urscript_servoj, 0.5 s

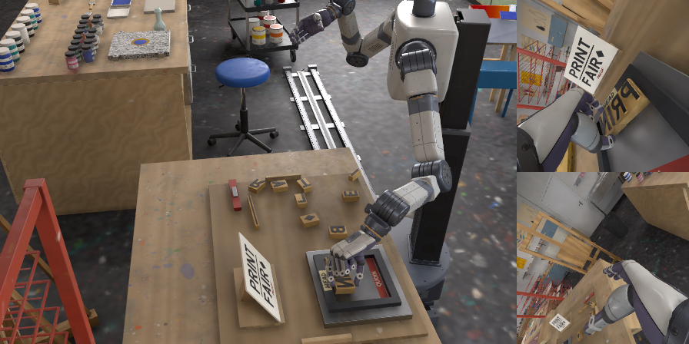R joints 31 34 -9 143 -120 78 -66, 436 -72 360, 10 98 -14, 93 -15 -35, 96, tips 15 -12 123, 21 106 124, 4 106 125, -13 107 122, -28 104 102. L joints -16 40 69 79 46 -63 -55, 249 833 58, -2 44 -90, -96 -25 -10, 32, tips 14 -14 124, 15 -76 126, 7 -45 63, -10 -42 56, -22 -42 51. Torso joints 719. Base. Camera 292 1808 1092, 14 -80 -58, -99 -16 -2
servoj([0.5428, 0.5926, -0.1537, 2.5000, -2.0873, 1.3529, -1.1458]) # right
rq_move(0) # right
set_thumb([0.015, -0.012, 0.123]) # right
set_index([0.021, 0.106, 0.124]) # right
set_middle([0.004, 0.106, 0.125]) # right
set_ring([-0.013, 0.107, 0.122]) # right
set_little([-0.028, 0.104, 0.102]) # right
servoj([-0.2719, 0.6993, 1.2099, 1.3776, 0.8056, -1.0987, -0.9658]) # left
rq_move(171) # left
set_thumb([0.014, -0.014, 0.124]) # left
set_index([0.015, -0.076, 0.126]) # left
set_middle([0.007, -0.045, 0.063]) # left
set_ring([-0.010, -0.042, 0.056]) # left
set_little([-0.022, -0.042, 0.051]) # left
set_torso([0.719])
set_base([0.000, 0.000, 0.0000])

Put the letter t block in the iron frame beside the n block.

servoj([0.5407, 0.5938, -0.1510, 2.4993, -2.0849, 1.3515, -1.1478]) # right
servoj([-0.2914, 0.6830, 1.2153, 1.5412, 0.7566, -1.1963, -0.8369]) # left
rq_move(153) # left
set_thumb([0.014, -0.009, 0.124]) # left
set_index([0.015, -0.084, 0.125]) # left
set_middle([0.007, -0.043, 0.072]) # left
set_ring([-0.010, -0.041, 0.062]) # left
set_little([-0.022, -0.040, 0.054]) # left
